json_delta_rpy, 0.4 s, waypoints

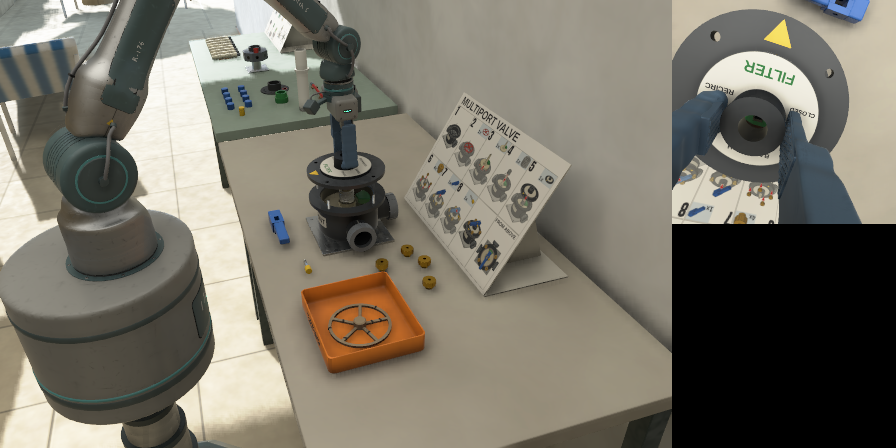R 500 245 188, 0 0 -100, -12 99 0, 51. Base. Camera 311 -936 749, 12 84 -53, 98 -17 -5

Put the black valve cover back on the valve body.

{"arm": {"position": {"x": -0.1, "y": -0.1, "z": -33.9}, "rotation": {"roll": -0.1, "pitch": -0.1, "yaw": 0.0}, "grip": 0.46}, "base": {"forward": 0.1, "left": 0.0, "turn_left": 0.0}}
